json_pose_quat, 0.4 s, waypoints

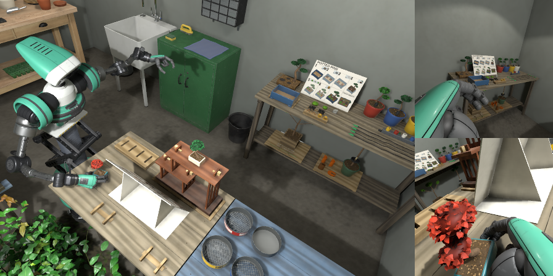R 474 -248 844, -8 79 -61, 100 9 0, 70, tips 15 2 125, 23 88 126, 6 87 126, -10 40 66, -22 39 59. L 542 455 1200, 79 -21 -58, -45 -84 -31, 58, tips 15 -10 124, 23 -84 125, 6 -83 125, -10 -40 66, -21 -39 59. Base. Camera 1315 -928 2112, -22 69 -69, 92 39 9
{"right": {"position": [0.474, -0.248, 0.844], "rotation": [0.326, -0.604, -0.664, -0.296], "gripper": 0.070, "thumb": [0.015, 0.002, 0.125], "index": [0.023, 0.088, 0.126], "middle": [0.006, 0.087, 0.126], "ring": [-0.010, 0.040, 0.066], "little": [-0.022, 0.039, 0.059]}, "left": {"position": [0.542, 0.455, 1.200], "rotation": [0.031, -0.843, 0.281, -0.457], "gripper": 0.058, "thumb": [0.015, -0.010, 0.124], "index": [0.023, -0.084, 0.125], "middle": [0.006, -0.083, 0.125], "ring": [-0.010, -0.040, 0.066], "little": [-0.021, -0.039, 0.059]}, "base": [0.000, 0.000, 0.000]}

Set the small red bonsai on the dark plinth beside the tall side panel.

{"right": {"gripper": 0.052, "thumb": [0.016, 0.025, 0.124], "index": [0.023, 0.077, 0.126], "middle": [0.006, 0.075, 0.123], "ring": [-0.010, 0.040, 0.062], "little": [-0.020, 0.039, 0.055]}, "left": {"rotation": [0.031, -0.843, 0.282, -0.458], "thumb": [0.014, -0.009, 0.124], "middle": [0.006, -0.084, 0.126], "ring": [-0.011, -0.040, 0.066], "little": [-0.021, -0.038, 0.059]}}
